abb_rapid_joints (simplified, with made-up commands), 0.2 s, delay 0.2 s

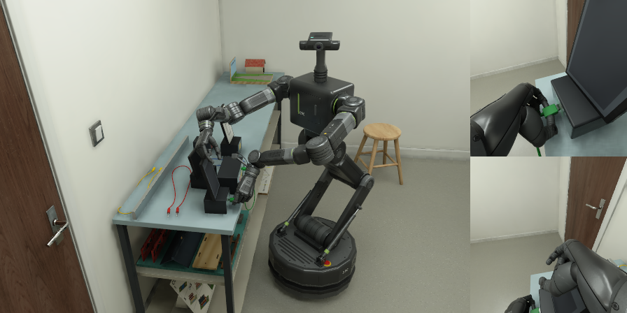R joints 75 12 -46 59 73 -61 29, 652 24 259, -13 63 -76, 96 27 6, 17, tips 15 24 124, 15 69 125, 7 44 74, -10 40 66, -21 39 60. L joints 81 19 -106 86 -148 73 -38, 593 56 29, 35 -31 -89, -69 -72 -2, 5, tips 19 -32 107, 18 -60 109, 6 -45 62, -10 -43 55, -22 -42 51. Torso joints 287. Base. Camera 1453 1301 1078, -51 -72 -47, -80 60 -5
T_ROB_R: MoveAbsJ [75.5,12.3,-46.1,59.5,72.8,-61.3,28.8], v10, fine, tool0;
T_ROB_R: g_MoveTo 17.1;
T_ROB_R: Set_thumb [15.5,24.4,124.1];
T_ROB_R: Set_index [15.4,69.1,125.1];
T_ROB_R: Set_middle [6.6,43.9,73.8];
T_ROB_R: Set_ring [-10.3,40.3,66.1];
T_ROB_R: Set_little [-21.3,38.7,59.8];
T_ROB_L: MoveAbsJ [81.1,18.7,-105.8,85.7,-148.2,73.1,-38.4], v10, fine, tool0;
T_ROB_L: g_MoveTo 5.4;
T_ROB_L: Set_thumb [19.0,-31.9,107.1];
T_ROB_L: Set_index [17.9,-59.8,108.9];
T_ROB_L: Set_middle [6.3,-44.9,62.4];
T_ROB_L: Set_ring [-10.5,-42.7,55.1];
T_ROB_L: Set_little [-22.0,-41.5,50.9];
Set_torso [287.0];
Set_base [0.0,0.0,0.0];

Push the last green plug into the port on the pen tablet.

T_ROB_R: MoveAbsJ [73.6,11.5,-45.9,57.6,74.4,-61.6,28.3], v100, fine, tool0;
T_ROB_R: g_MoveTo 16.7;
T_ROB_R: Set_thumb [15.7,24.5,124.1];
T_ROB_R: Set_index [15.3,68.9,125.1];
T_ROB_R: Set_middle [6.6,43.9,74.0];
T_ROB_R: Set_ring [-9.9,40.7,66.5];
T_ROB_R: Set_little [-21.0,38.4,59.6];
T_ROB_L: MoveAbsJ [81.0,15.9,-104.8,82.6,-146.8,74.7,-37.7], v80, fine, tool0;
T_ROB_L: g_MoveTo 0.0;
T_ROB_L: Set_thumb [21.2,-56.2,90.9];
T_ROB_L: Set_index [24.5,-33.1,90.0];
T_ROB_L: Set_middle [6.3,-44.8,62.5];
T_ROB_L: Set_ring [-10.1,-42.5,55.7];
T_ROB_L: Set_little [-21.3,-41.0,51.9];
Set_torso [286.0];
Set_base [-0.1,-0.1,0.0];
